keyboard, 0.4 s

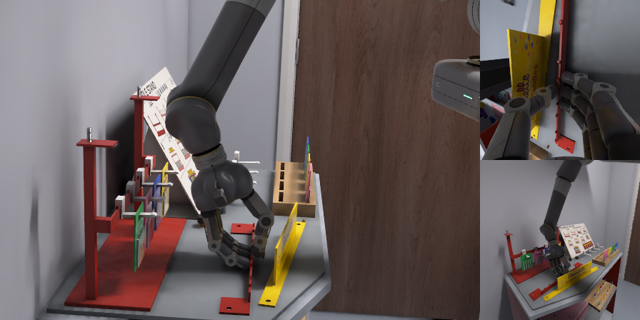R 37 525 1282, 41 91 -2, -91 41 4, 3, tips 0 -16 176, 30 11 178, 0 11 178, -30 11 178. Base. Camera 564, 1 27 96, 100 -4 0

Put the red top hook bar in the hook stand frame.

> r11 x3 thumb 0 17 -8 index 0 -10 -3 middle 0 -9 -3 ring 0 -7 -3
